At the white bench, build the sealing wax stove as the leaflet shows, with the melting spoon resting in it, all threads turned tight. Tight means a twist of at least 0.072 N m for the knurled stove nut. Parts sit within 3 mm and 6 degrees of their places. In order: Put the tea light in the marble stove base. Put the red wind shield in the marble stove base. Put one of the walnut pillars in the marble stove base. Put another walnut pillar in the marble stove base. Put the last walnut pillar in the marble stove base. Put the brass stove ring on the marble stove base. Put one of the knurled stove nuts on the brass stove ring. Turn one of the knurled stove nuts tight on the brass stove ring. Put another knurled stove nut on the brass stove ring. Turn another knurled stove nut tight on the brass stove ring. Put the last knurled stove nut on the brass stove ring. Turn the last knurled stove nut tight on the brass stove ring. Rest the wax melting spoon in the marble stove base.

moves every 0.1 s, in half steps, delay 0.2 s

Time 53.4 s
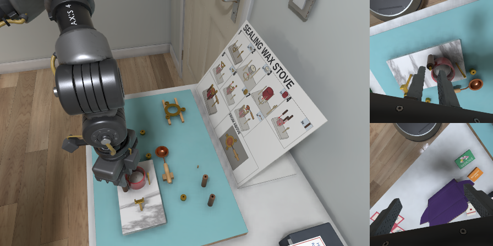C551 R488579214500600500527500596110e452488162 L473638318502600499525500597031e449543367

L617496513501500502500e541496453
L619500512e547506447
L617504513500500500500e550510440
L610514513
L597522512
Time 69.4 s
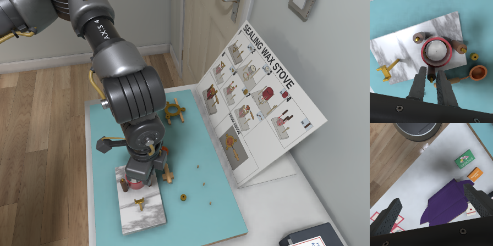C551 R489579214500600500527500596110e452488162 L483646322499600500525500597023e453548365

L500482500
L499464503500502500540
L501446509500518500540
L503438524500534500531
L511454555500550500500e466468521
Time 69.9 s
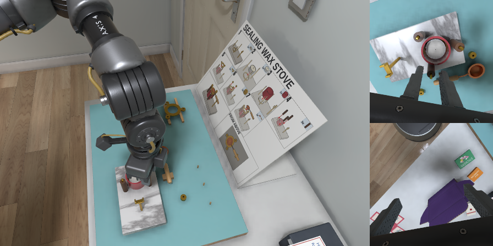C551 R489579214500600500527500596110e452488162 L484643322499600500525500597036e452546366

L516478585500560500500e460482530
L520494606500568500500e455496538
L520500615500574500500e459504536
L521500619500576500500e463500528
L523500618500576500500
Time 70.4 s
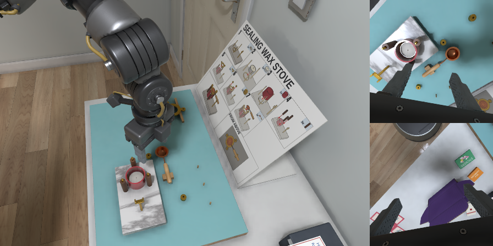C551 R489579214500600500527500596110e452488162 L487633337499600500564501576067e443540372

L522500614502576499500e478512518
L523500615501578497500
L522506617502576499500e495516508
L522514614502574499500e508524502
L518536595502570499500e514540500
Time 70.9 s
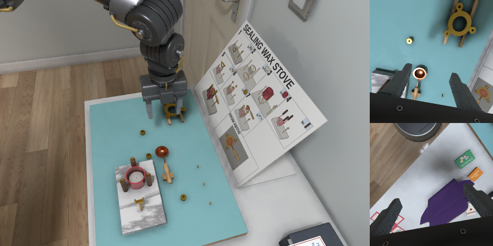C551 R489579214500600500527500596110e452488162 L492634367499600499598501519067e436542378

L513554572502564499500e516548499
L508556540502546499500e513546499
L505542516502528499500e507532500
L502524503
L501508497500504500500
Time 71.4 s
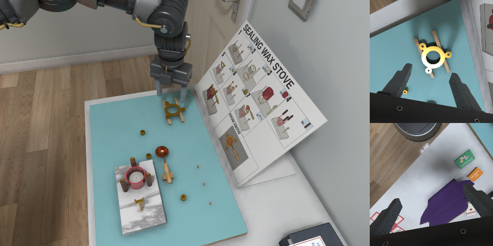C551 R489579214500600500527500596110e452488162 L496643389500600499593500464067e439552378

hold
hold
hold
L500516500
L500532500e500532504
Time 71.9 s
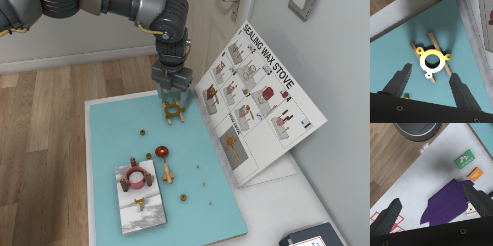C551 R489579214500600500527500596110e452488162 L496646389500600500591500458067e440554377

L500548500e504540502
L500554500
L502542499
L502524499
L502510499
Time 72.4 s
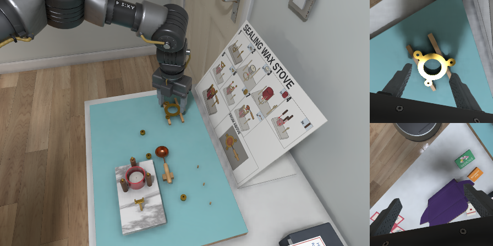C551 R489579214500600500527500596110e452488162 L496655389499600500591500458067e441561377

hold
L500500500
L500500500500500500481
hold
hold
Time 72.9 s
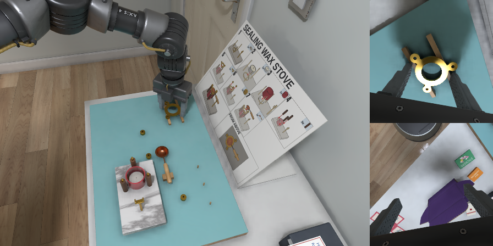C551 R489579214500600500527500596110e452488162 L496658389500600500591500458067e442563377

L498500501
L498498501
L498484501500502500500
L500464496502504499500
L496436486502508499500
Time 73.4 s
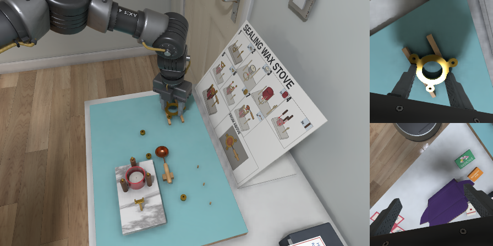C551 R489579214500600500527500596110e452488162 L496658389499600500591500458051e442563377

L490414473500510500500
L482410450498512501500
L476422428498512501500
L470442410500514500500e471460511
L465458399500514500500e478466507
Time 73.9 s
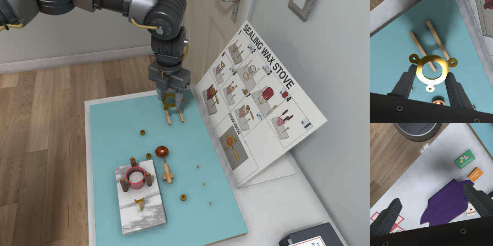C551 R489579214500600500527500596110e452488162 L494640382500600500587500451051e437553380

L463476393498514501500e492468498
L461486390499514503500e503476493
L462494387499514503500e514486489
L462500387498514501500e521490484
L463504389498514501500e528490480
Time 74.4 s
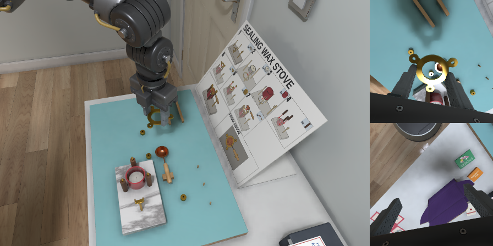C551 R489579214500600500527500596110e452488162 L485632356500600501581500441051e432545381

L461504390498514501500e537490472
L465506399498512501500e541492467
L468508412498510501500
L479514440498508501500
L490518469
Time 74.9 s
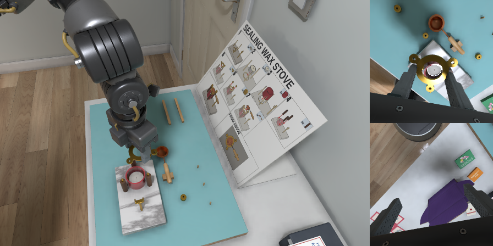C551 R489579214500600500527500596110e452488162 L476633327501600500573500431051e442542373

L495514489
hold
hold
hold
hold
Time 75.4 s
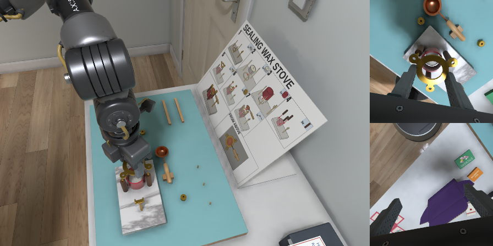C551 R489579214500600500527500596110e452488162 L474635323500600500571500430051e445543371

L499502498500506500500
L497506499500512500500
L497510499500514500500
L497510499500514500500
L496510498500512500500
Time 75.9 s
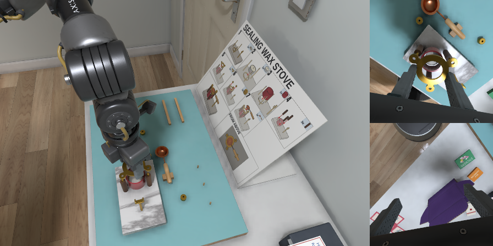C551 R489579214500600500527500596110e452488162 L474636323500600500568500426051e445544371

L496510498500508500500
L499510498
L500510500
L500510500
L500508500
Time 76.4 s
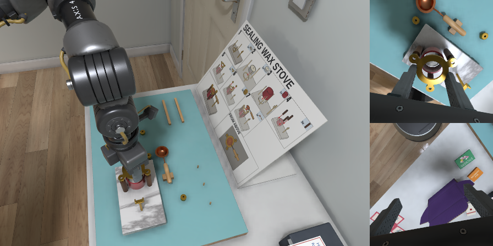C551 R489579214500600500527500596110e452488162 L473639323500600500562500422051e445546371

L500508500
L500510500
L499510498
L499508498
L500504500
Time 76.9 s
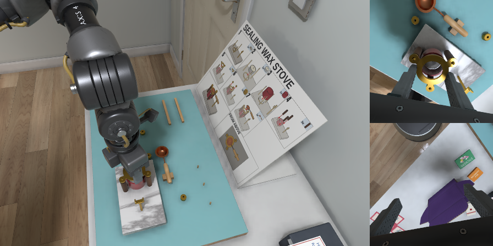C551 R489579214500600500527500596110e452488162 L473642323500600500562500422051e446547371

hold
hold
hold
L500500500500500500512
hold
hold
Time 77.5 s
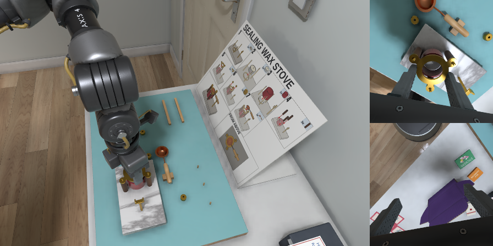C551 R489579214500600500527500596110e452488162 L473643323500600500562500422051e446548371

hold
L500492500
L500478500500498500500
L504470514500494500467
L510470534500488500500
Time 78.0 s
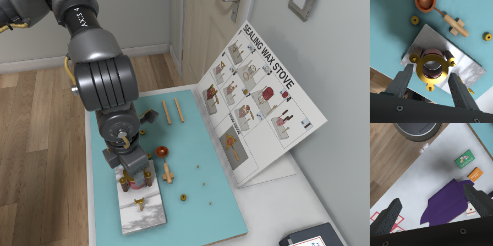C551 R489579214500600500527500596110e452488162 L473642323500600500562500422063e446548371

L517482560500482500500
L525494584500476500500e460500530
L525514588501476502500
L523532573500478500500
L515542547500482500500
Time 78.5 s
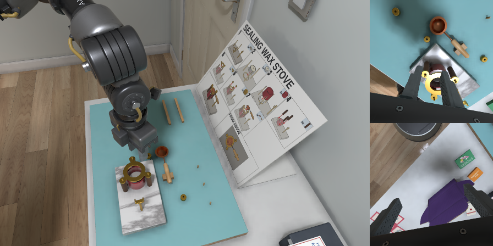C551 R489579214500600500527500596110e452488162 L478638339500600500574500433030e437546378

L507540522502488499500
L502528506502494499500
hold
hold
hold
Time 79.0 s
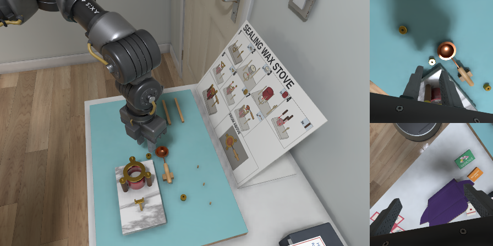C551 R489579214500600500527500596110e452488162 L480646345500600500580500441030e436551379

L500510500
L500524500
L501540502
L503550501
L503550501
L502542499
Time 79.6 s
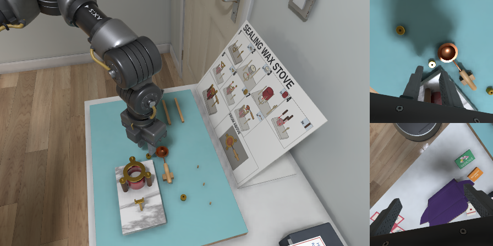C551 R489579214500600500527500596110e452488162 L480652345500600500580500441030e438556379

L500528500e508508495
L498534501501500502480
L498536501
hold
hold
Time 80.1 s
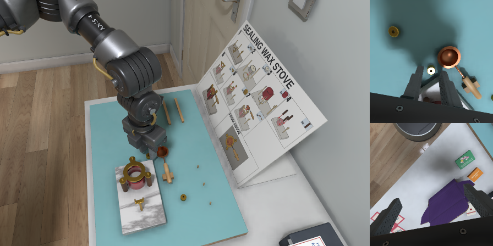C551 R487578213501600500527500596110e452488162 L481655345502600499580498441028e438557379

hold
hold
L484532512504498507500
R504500507 L484520512505488508500
L483500511504472510500
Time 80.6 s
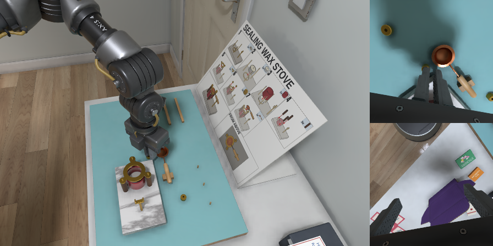C551 R488579213501600500527500596110e452488162 L482655344503600498580496441009e439557379

L485468507503444508500
L490432499502416503500
L490408485503400501500
L487406472501394502500e494448494
L481418455499394503500e502438485
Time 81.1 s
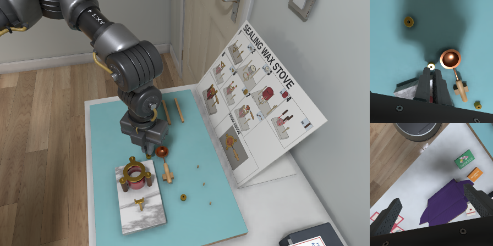C551 R489579215500600499527500596110e452488162 L480647345501600499599499483007e436553380

R501502497 L477434441499392503500e512444478
R500500500 L467462429499394503500e523466473
L463484419501394502500e535478469
L462500417499400503500e541474460
L469506425498412501500e539478461
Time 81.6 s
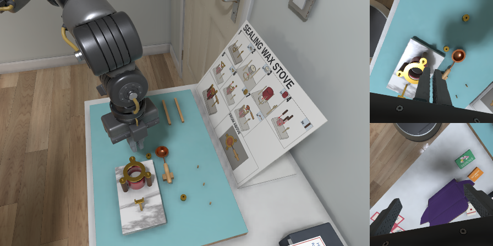C551 R489579214500600500527500596110e452488162 L475631333501600500578500562007e438542376

L478514450498438501500e530492472
L488518477500468500500
R499500503 L496514493498488501500
L499506498498496501500
hold
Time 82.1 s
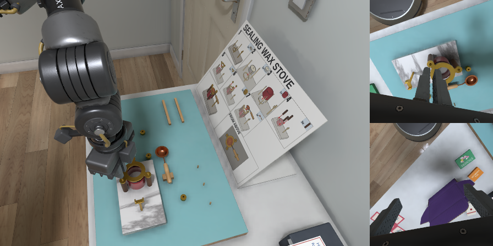C551 R489579213500600500527500596110e452488162 L469633318500600500525500597007e446539369

hold
hold
L506494513500504500500
L513490532500508500514
L523490559500512500500
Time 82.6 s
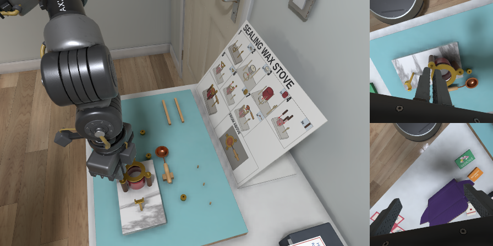C551 R489579214500600500527500596110e452488162 L468634317500600500523500597007e447540368

L530496581500516500500
L535506596500520500500
L536520598502522499500
L531544580502520499500e481526522
L523562554502518499500e498528508
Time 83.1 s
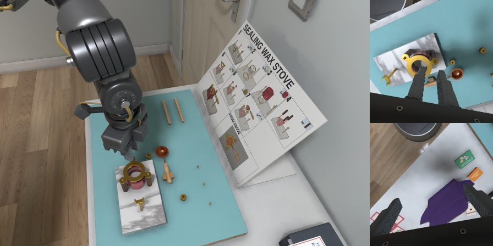C551 R489579214500600500527500596110e452488162 L475632333499600499535501594021e438542376

L513558528502514499500
L505542508502508499500
L500522500
hold
hold
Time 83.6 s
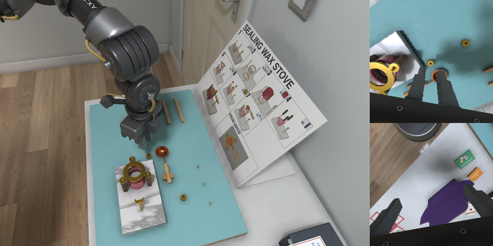C551 R489579214500600500527500596110e452488162 L479645346499600500547500588021e437549379

hold
L500500500
L500506500
L500516500
L499532498
L499548498e507540503
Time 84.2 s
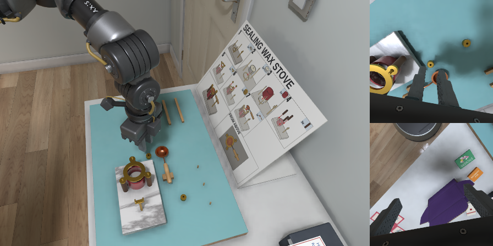C551 R489579214500600500527500596110e452488162 L479646346500600500547500588021e436549379

L499552498e505546504
L498546501e504536502
L500534500e504522500
L502522499e503512501
L502512499e503506498
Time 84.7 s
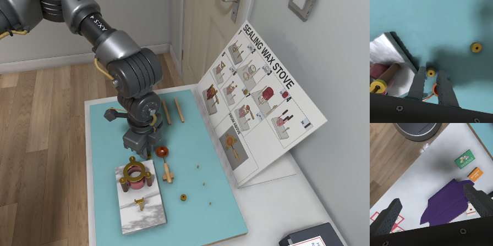C551 R489579214500600500527500596110e452488162 L479657346499600500547500588021e438557379

hold
hold
hold
L497500499500500500488
hold
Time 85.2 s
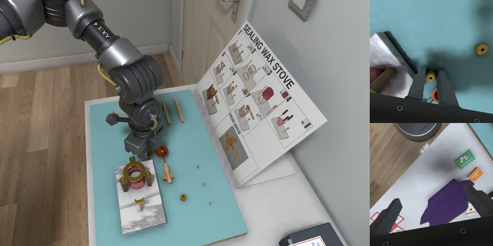C551 R489579214500600500527500596110e452488162 L480660346500600500547500588021e439559379

hold
hold
L500492500
L500478500
L499456498500496500500
L500432496500490500500
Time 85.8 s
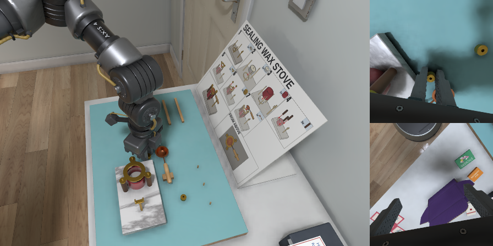C551 R489579214500600500527500596110e452488162 L479659346500600500547500588015e439559379

L495414489500488500500
L492404479500486500500e485446502
L484410463500484500500e494448494
L477424446499484503500e505444485
L469448428499486503500e520446471
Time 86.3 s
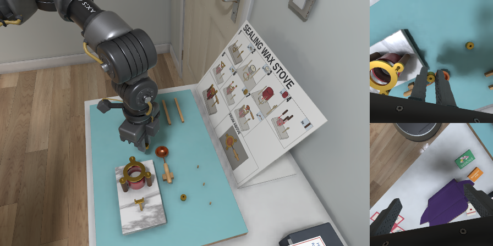C551 R489579214500600500527500596110e452488162 L478639343501600500539500592015e435547380

L463474415501486502500e532458465
L462494413500486500500e540480463
L465506423498488501500e541492464
L474514443498492501500
L485518469498496501500
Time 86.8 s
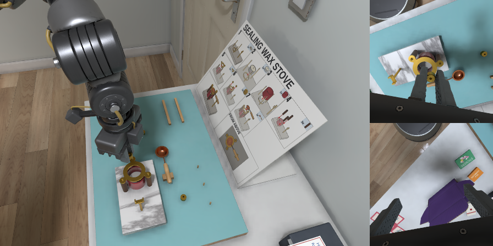C551 R489579214500600500527500596110e452488162 L471630326500600501528499596015e441539373

L494516487
hold
hold
L500500500
hold
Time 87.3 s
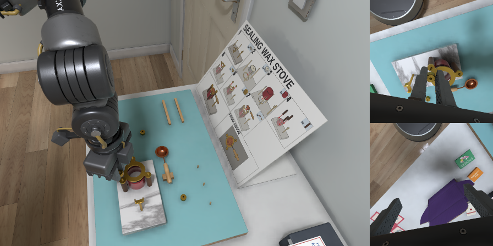C551 R489579214500600500527500596110e452488162 L467634318500600500524500597015e446540369

L500502500500498500500
L500504500
L500508500
L499510498
L499512498
L500512500
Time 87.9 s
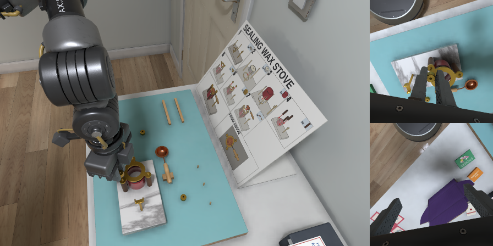C551 R489579214500600500527500596110e452488162 L467635318500600500523500597015e446541369

L500510500
L500510500
L500510500
L500510500
L500510500
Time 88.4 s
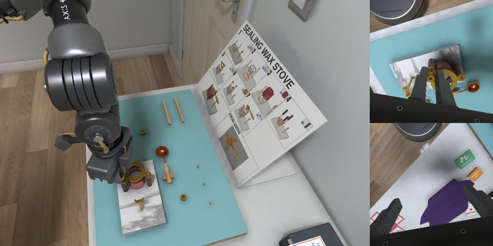C551 R489579214500600500527500596110e452488162 L467638318500600500523500597015e447543369

L498512501
L498510501
L500506500
hold
hold
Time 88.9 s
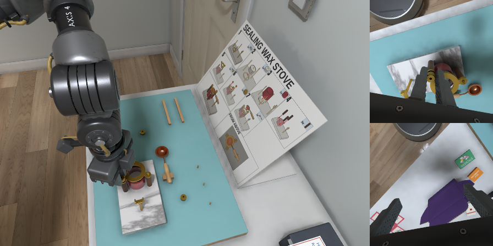C551 R489579214500600500527500596110e452488162 L467640318500600500523500597015e448545369

L500500500500534500500
L501502502500568500500
L502502503500596500500e498498501
L502502503500608500500
L504502502500616500500
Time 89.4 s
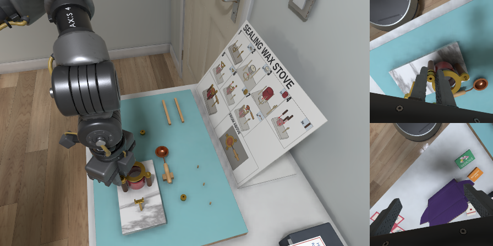C551 R489579214500600500527500596110e452488162 L467641318500600500544500590015e448546369

L504502502500616500500e500498500
L504502500500618500500
L504502500500618500500
L504502500500620500500e502498499
L505502497499620498500
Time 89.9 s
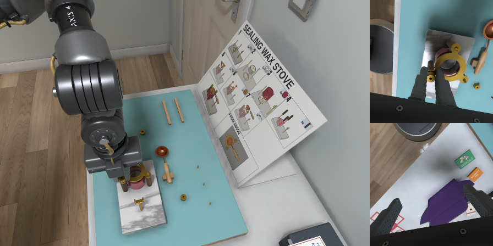C551 R489579214500600500527500596110e452488162 L468641319500600500600500502015e448545369

R500500500 L504502495500618500500
L502502496500618500500e504496495
L501502494500618500500
L501502494500618500500
L501502494500620500500e503498501
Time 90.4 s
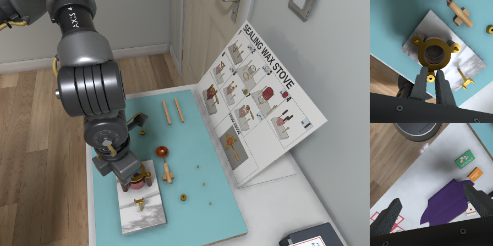C551 R489579214500600500527500596110e452488162 L469641318500600500560500420015e449544368

L498502494498618501500
L498502494498618501500
L497502495498618501500e502496496
L497502495500618500500
L495502496499618498500
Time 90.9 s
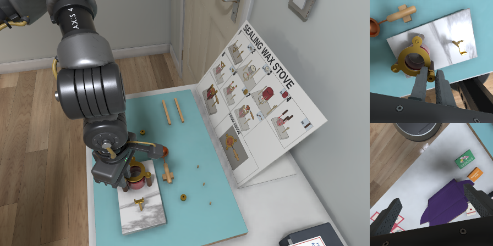C551 R489579214500600500527500596110e452488162 L470641317500600500452500412015e450544367

L495502496498618501500
L494502499498616501500e499496498
L494502499500616500500
L496502500500618500500
L494500502500618500500
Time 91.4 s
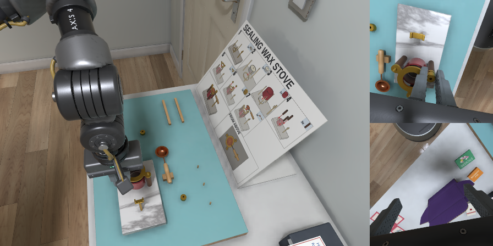C551 R489579214500600500527500596110e452488162 L469641316500600500401500487015e450543367

L495500503498614501500e495498503
L497500502500602500500
L497500502500586500500
L498500501500552500500
hold
